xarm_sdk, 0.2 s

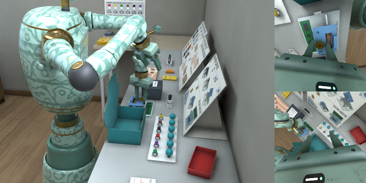R 442 -219 319, 37 37 -85, 71 -71 0, 60. L 404 -12 62, 0 0 -100, -84 54 0, 37. Base. Camera 352 -1306 721, 2 90 -43, 100 -2 0
right.set_servo_cartesian([441.8, -219.4, 319.4, -179.9, -31.6, 45.1])
right.set_gripper_position(465)
left.set_servo_cartesian([404.5, -11.7, 62.4, -179.9, -0.1, -122.7])
left.set_gripper_position(286)
base.move(0.0, 0.0, 0.0)

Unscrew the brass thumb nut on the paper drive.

right.set_servo_cartesian([441.7, -219.5, 319.5, -179.9, -31.6, 45.1])
left.set_servo_cartesian([404.4, -11.6, 62.4, -179.8, -0.1, -151.4])
base.move(0.0, 0.1, 0.0)
